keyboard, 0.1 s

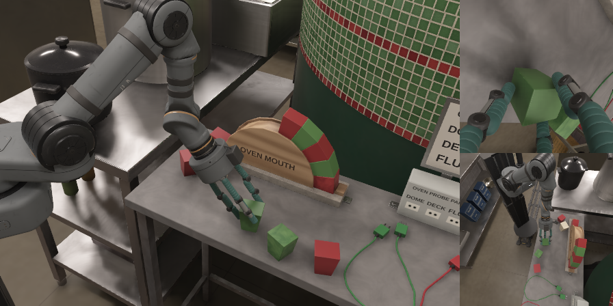R 72 763 743, 55 82 -16, 63 -29 72, 58. Base. Camera 819, 2 62 79, 100 -3 0

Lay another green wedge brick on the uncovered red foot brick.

> a1 r7 w1 x11
